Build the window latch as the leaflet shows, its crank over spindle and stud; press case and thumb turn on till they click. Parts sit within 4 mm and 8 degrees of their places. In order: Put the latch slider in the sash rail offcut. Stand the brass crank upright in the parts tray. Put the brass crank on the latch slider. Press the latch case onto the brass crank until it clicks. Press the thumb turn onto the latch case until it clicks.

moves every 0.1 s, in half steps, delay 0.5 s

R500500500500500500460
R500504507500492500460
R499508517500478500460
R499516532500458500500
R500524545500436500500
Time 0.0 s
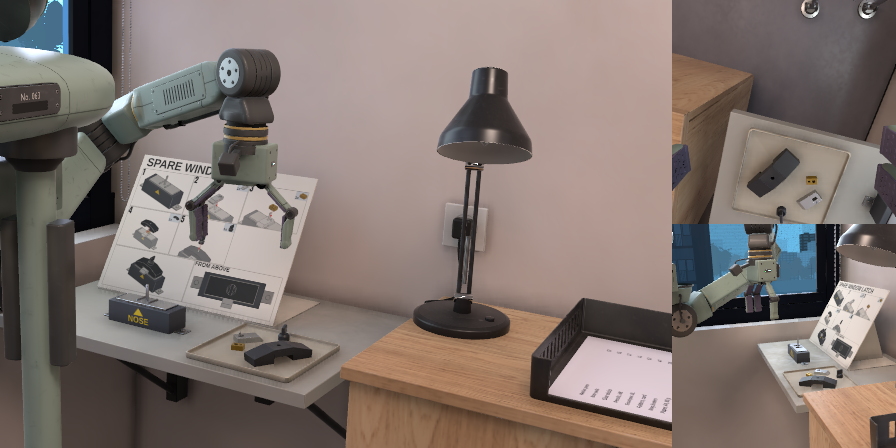C512 R469573569500600500402500521120e402544621

R500528557500422500460
R499530562500416500460
R497532563500412500460
R498532565502412499460e464510503
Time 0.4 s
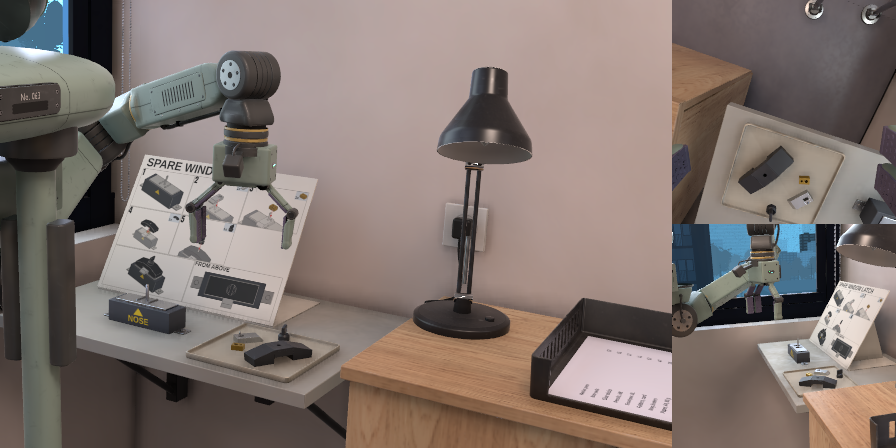C512 R469575572500600500400500504116e398543621

R499530562502414499460e474516507
R500532564500412500460e473508503
R499532562500414500500e480518506
R499532562502414499500e482516504
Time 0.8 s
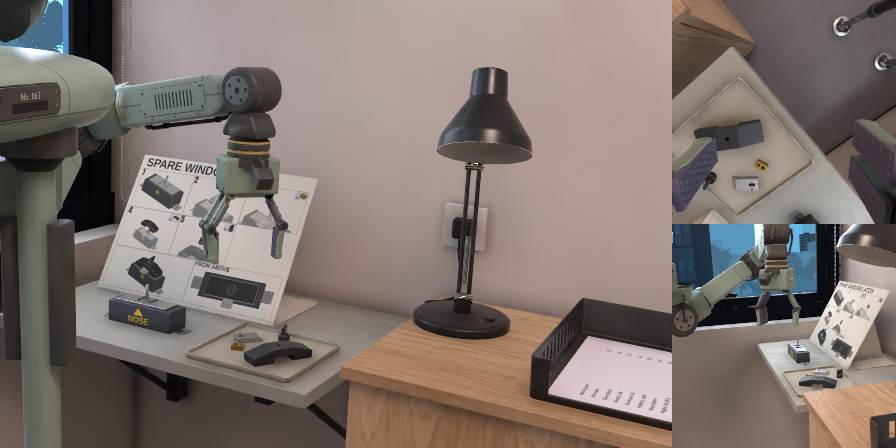C512 R469582586499600499418499443082e387540620

R499542567502418499500
R499554574502424499500
R498566577500438500500
R498572572500456500500
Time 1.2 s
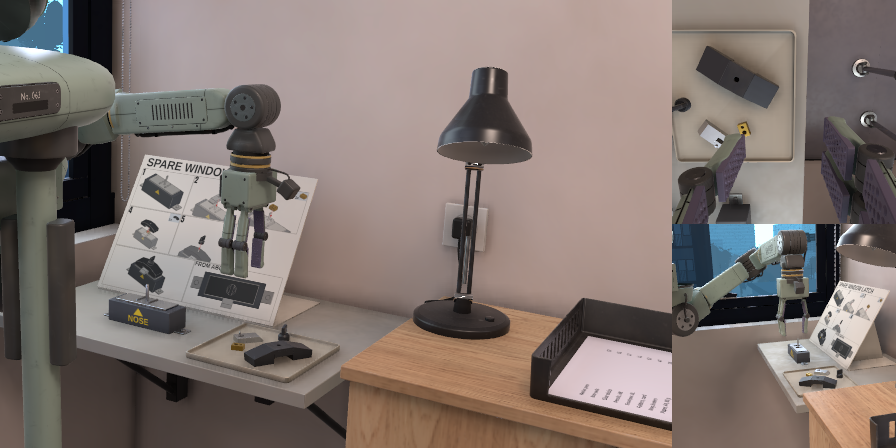C512 R469589600500600499470499405046e382544621

R498566558502472499500
R499552543502484499500
R501534528502492499500
R501520516
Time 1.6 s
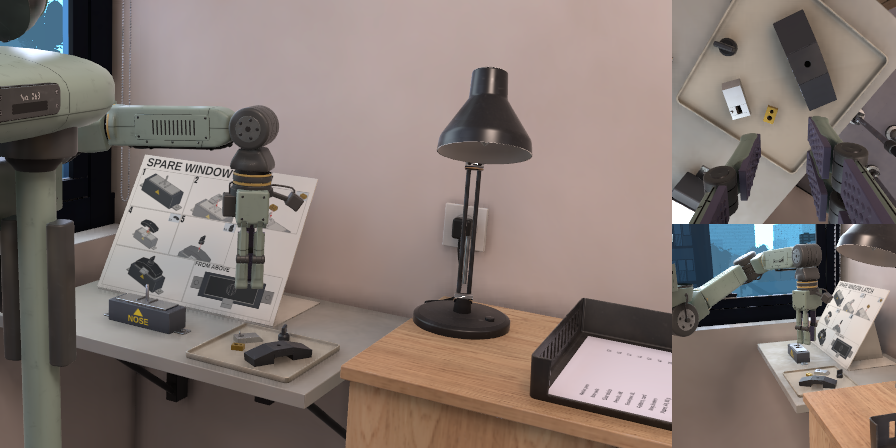C512 R468600615500600499526499403033e378546622

R500508507
R500502500500500500500
R500500500
hold
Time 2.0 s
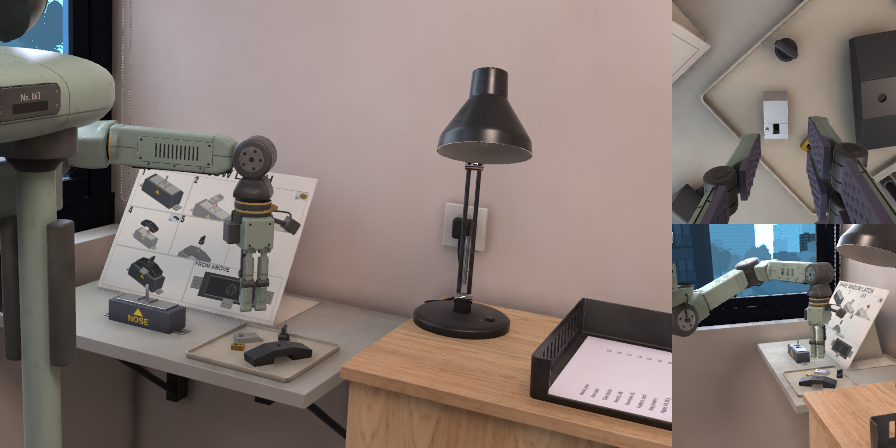C512 R468612626500600500541500409033e378551623

hold
R500508500
R499520498
R499534498
R500542500
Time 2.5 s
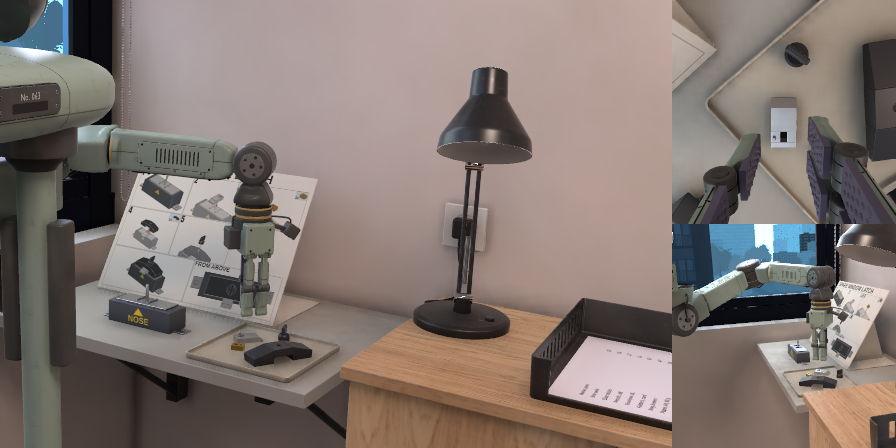C512 R468613627500600500541500409033e378552624

R500540500
R500530500
R500518500
R500512500
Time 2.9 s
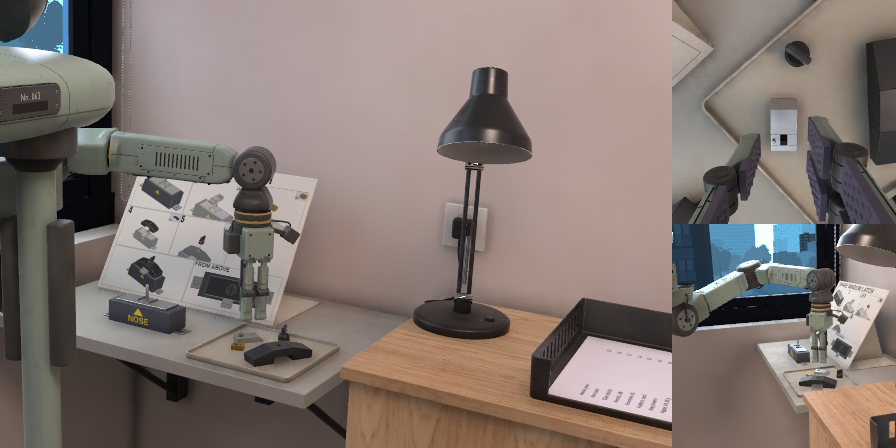C512 R468618626500600500541500409033e377553624

R500508500
hold
hold
R500500500500500500476
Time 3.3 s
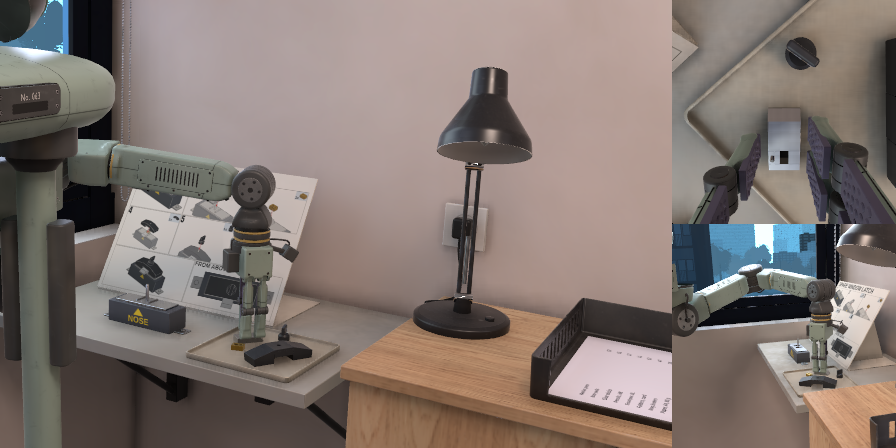C512 R468624626500600500541500409033e378556625

hold
hold
hold
hold
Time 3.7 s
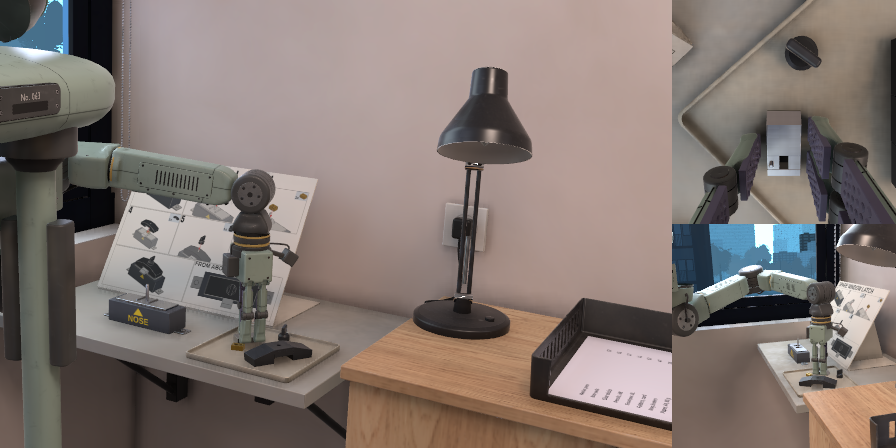C512 R468625626500600500541500409033e378557625

hold
hold
R500490500
R500472500
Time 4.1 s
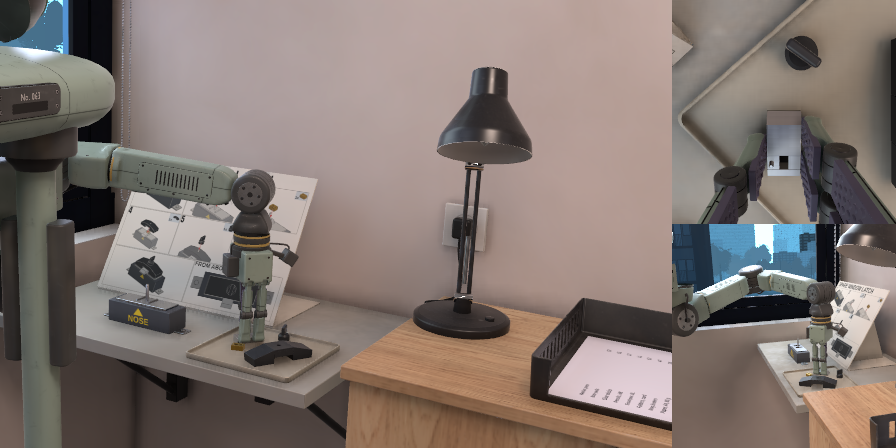C512 R468626626500600500541500409023e378557625

R495448503500508500500
R488426503500522500500
R475432506500546500500
R462456512501570502500
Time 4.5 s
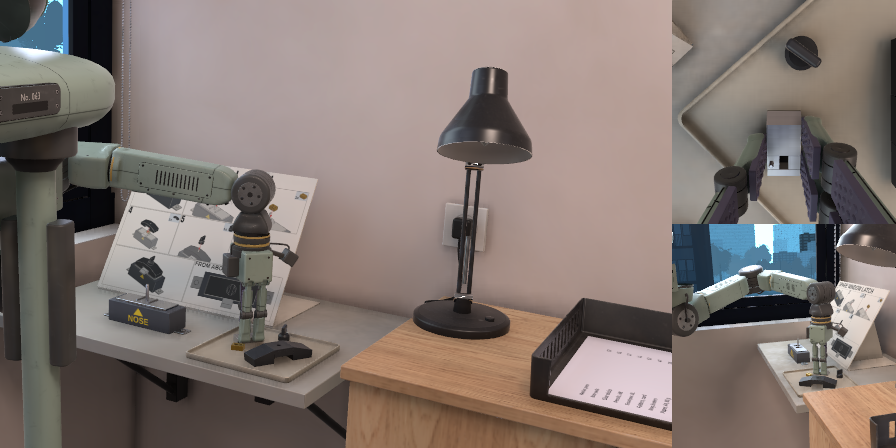C512 R468625626500600500541500409023e378557625

R453478515501584502500
R453488515498586501500
R453488515498588501500
R454490513500590500500
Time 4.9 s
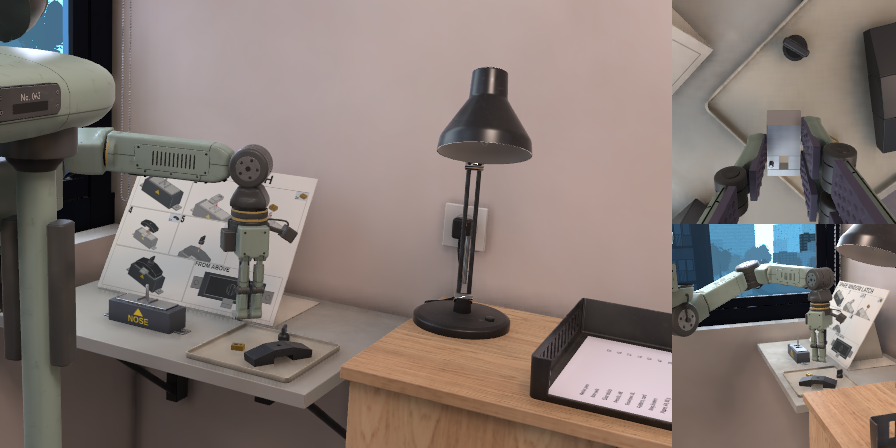C512 R465611627501600500524500403023e374552623

R454490513500590500500
R453490515501590502500e462508488
R453490515501588502500e462496484
R452488514500590500500e461498482
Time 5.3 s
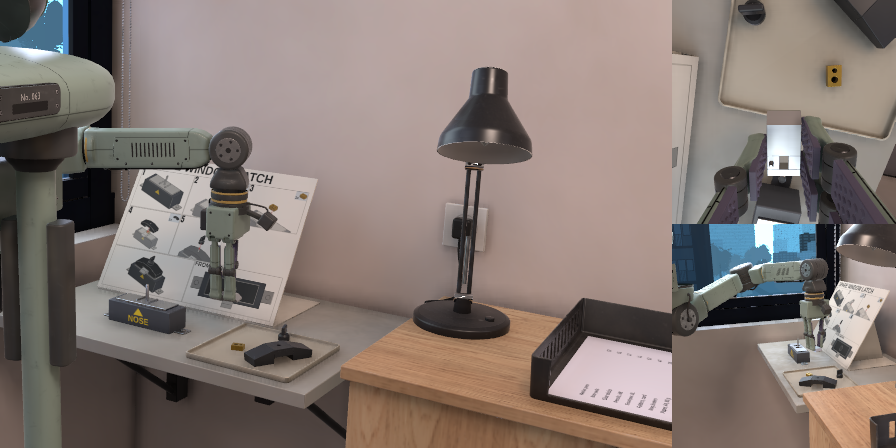C512 R455607631500600500460500408023e365556622

R452488514498590501500e460486478
R452490514498588501500e462498481
R442494517500582500500e454498475
R425502523500574500500e440498464
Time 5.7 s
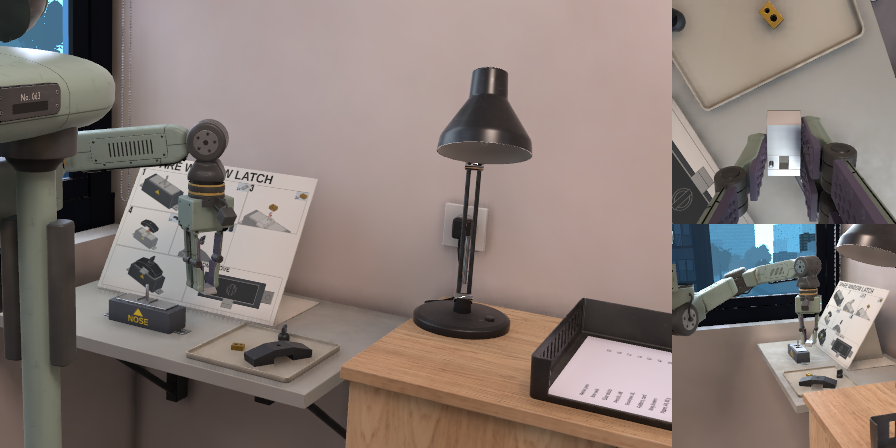C512 R444605634500600500412500453023e356559620

R425508523501552502500e444510467
R441510518501530502500e459516476
R461508513501514502500
R475504506500506500500
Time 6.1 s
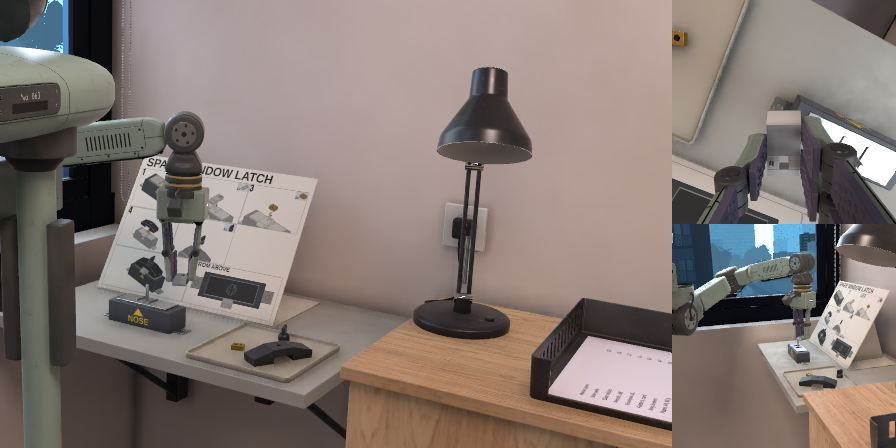C512 R433603637500600500402500518023e346558615

R489504502
hold
hold
hold
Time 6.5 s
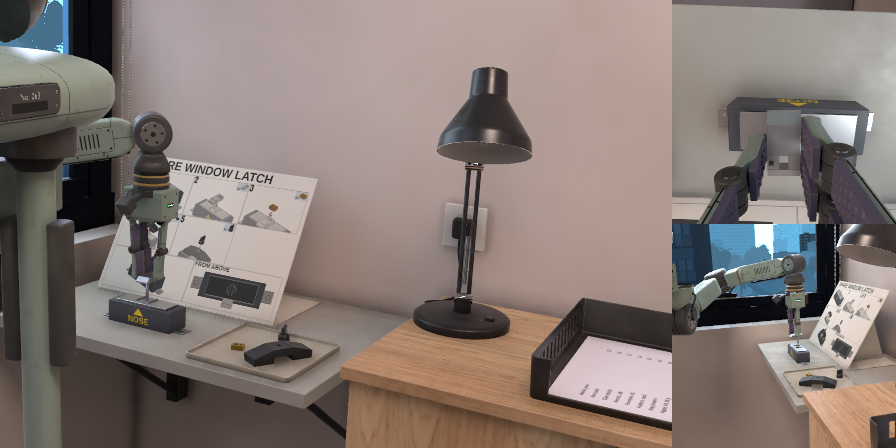C512 R419605641500600500410500544023e337561609

R500500500
hold
hold
hold
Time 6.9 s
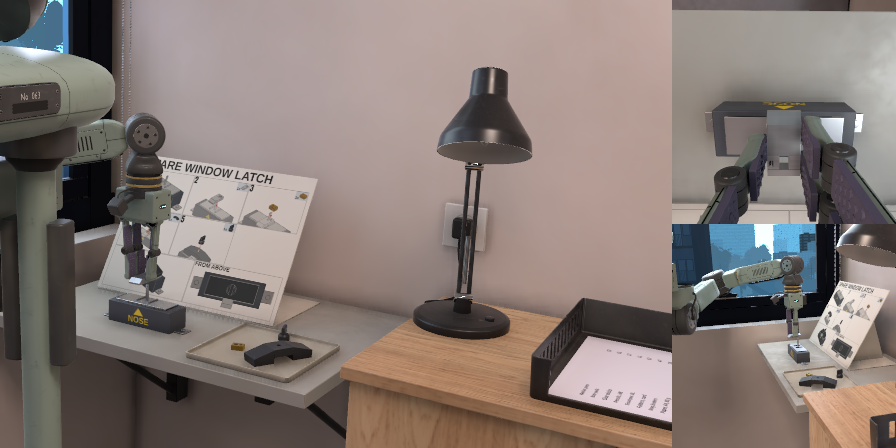C512 R418605641500600500410500544023e336561608

R500502500500502500500
R501506502
R501508502
R500510500
R499510498
R500508500
R500510500
R500510500
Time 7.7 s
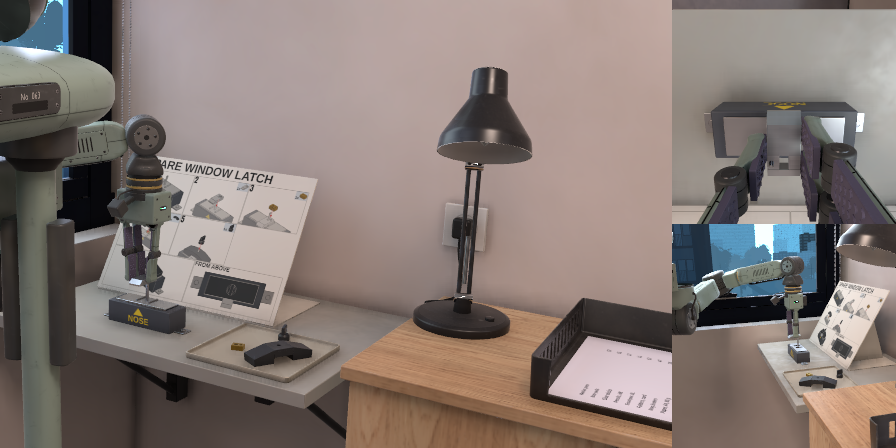C512 R418607642500600500411500545023e336562608

R500510500
R500510500
R500510500
R500510500
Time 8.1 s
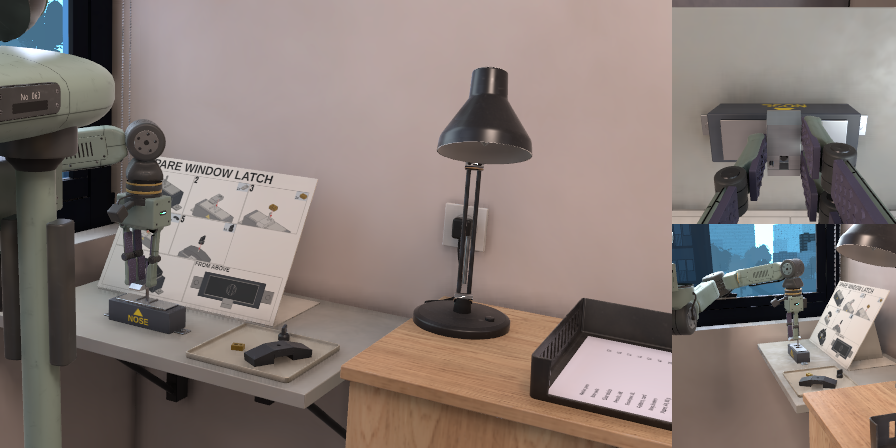C512 R418609642500600500411500545023e335563608

R500510500
R500510500
R502510499
R503510498
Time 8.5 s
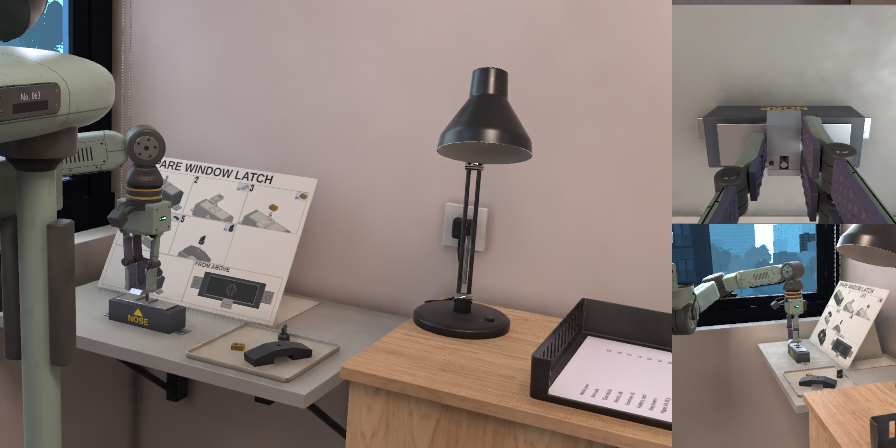C512 R418612642500600500411500545023e335564609

R502506499
R502504499
R498504501
R497502502
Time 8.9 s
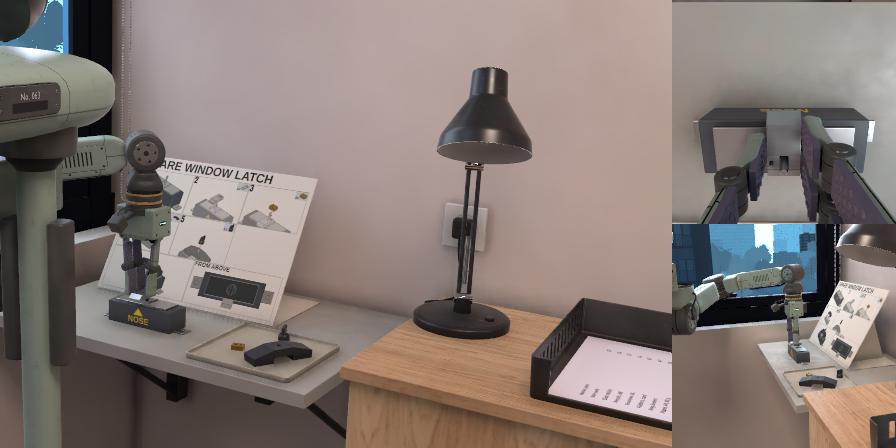C512 R418614642500600500411500545023e335566609

R497502502
R498502501
R500504500
R502504499
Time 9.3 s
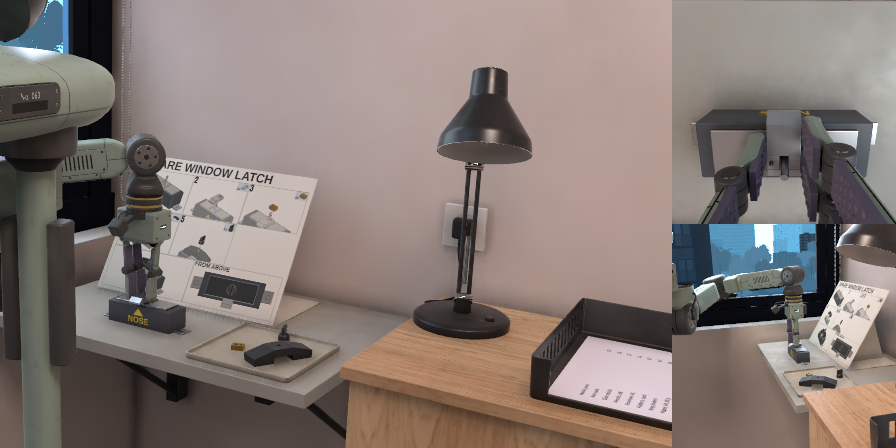C512 R418615642500600500411500545023e335566609

hold
hold
R500500500
R500498500500500500511
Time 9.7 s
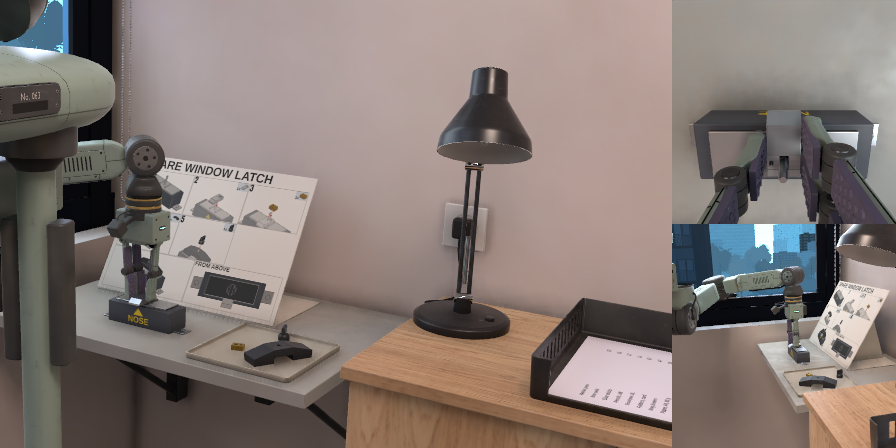C512 R418615642500600500411500545023e335567609

hold
hold
hold
hold
hold
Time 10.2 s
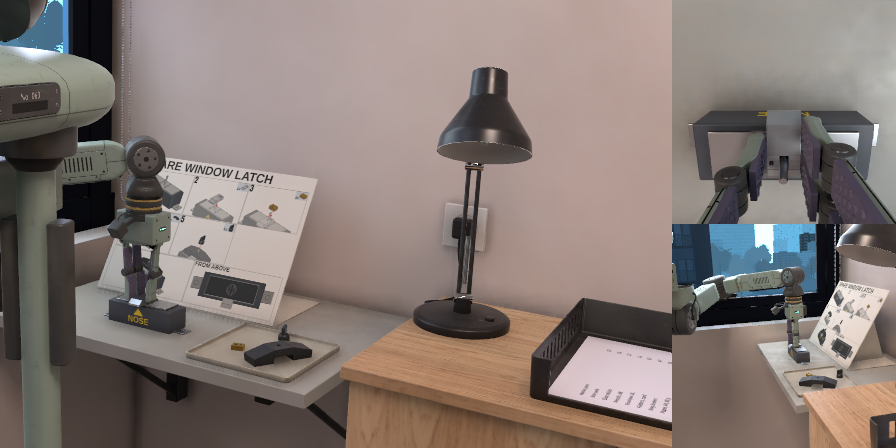C512 R418616642500600500411500545023e335566609

R500482500
R503464498500496500500
R515454490500478500500
R532456483500458500491
R545478474500436500500
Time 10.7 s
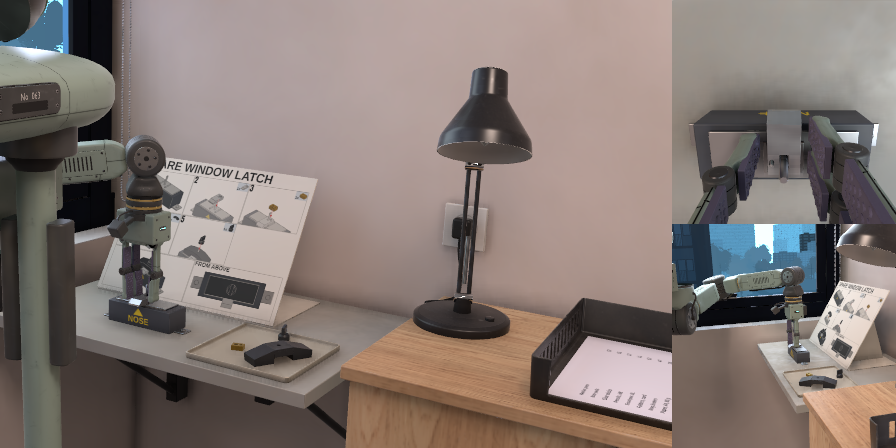C512 R418615642500600500411500545034e335566609

R555500468500418500500
R560510465500412500500
R563510465499410498500
R563510465499408498500
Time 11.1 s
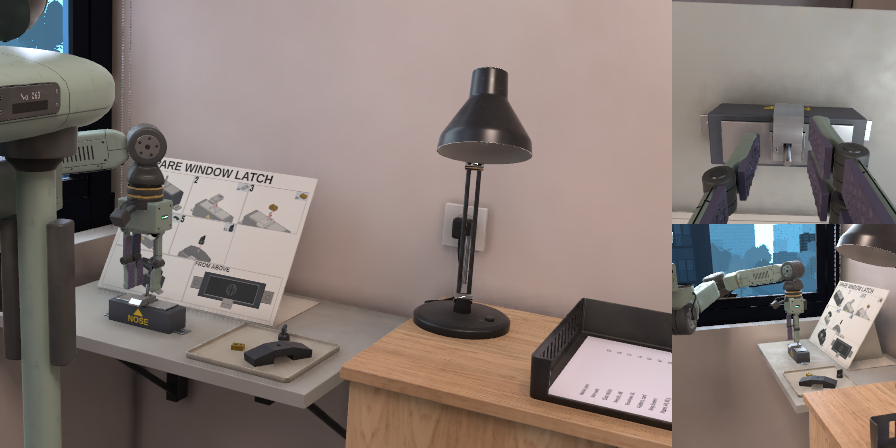C512 R420607640500600500406500534034e338560609

R560510465499410498500e548486520
R564510462500408500500e553494524
R567514463500412500500e559510529
R575520458502422499500e569510530
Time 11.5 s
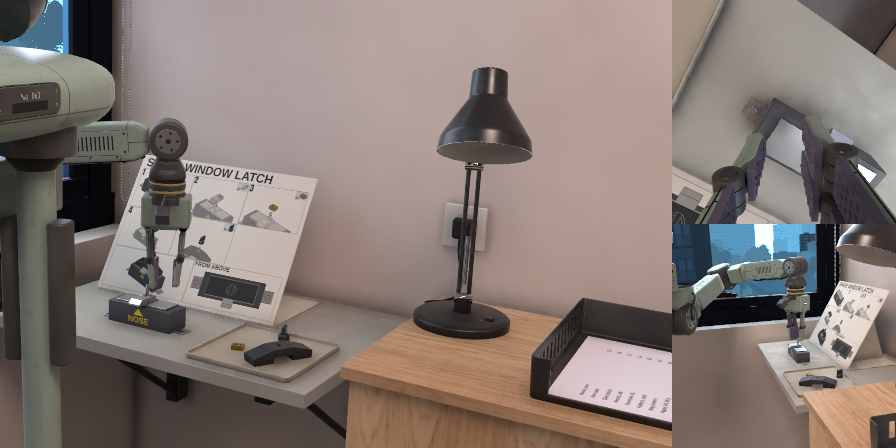C512 R433607633500600500403500474025e347552613

R580528455501434497500
R567526463499456498500
R547520473500476500500
R525514484500488500500
